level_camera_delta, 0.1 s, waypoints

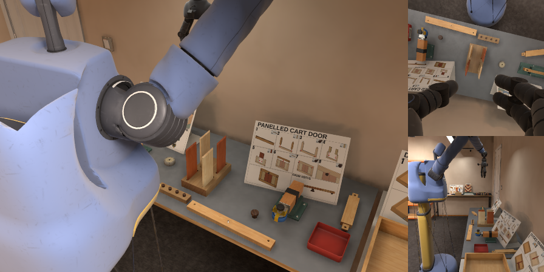R -23 440 1287, 1 100 -1, -91 1 41, 56, tips 0 -40 176, 15 39 178, -15 39 178. Base. Camera 1101, -1 54 84, 100 2 0

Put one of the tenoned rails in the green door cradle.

R572562476500500501501t500500500i500500500m500500500 B500500500
